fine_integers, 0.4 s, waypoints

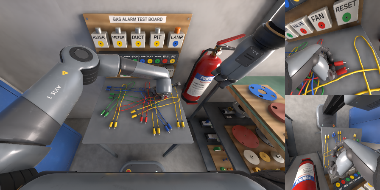R 405 -296 1066, 63 -29 -72, -44 63 -64, 6, tips 17 30 108, 25 62 109, 6 44 75, -13 40 67. L 557 -122 757, 1 -26 -97, -89 -44 11, 5, tips 17 -31 106, 25 -60 106, 6 -44 75, -13 -41 67. Base. Head 0 50. Camera 124 1 1282, 65 0 -76, 0 -100 0
40455,-29636,106635,-9007,23476,-7301,604,1740,3025,10753,2532,6208,10905,560,4352,7475,-1311,4037,6677,55748,-12198,75670,24869,-15269,2109,496,1736,-3070,10648,2525,-6040,10614,560,-4391,7528,-1313,-4058,6712,0,0,0,-12,8685

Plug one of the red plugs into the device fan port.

40720,-29771,106496,-9017,23502,-7275,619,1735,3040,10749,2542,6203,10885,560,4357,7467,-1313,4037,6710,55522,-12392,74286,24835,-15289,1940,344,1732,-3349,10629,2524,-6025,10798,560,-4391,7228,-1313,-4058,6411,1,0,-1,-20,8685
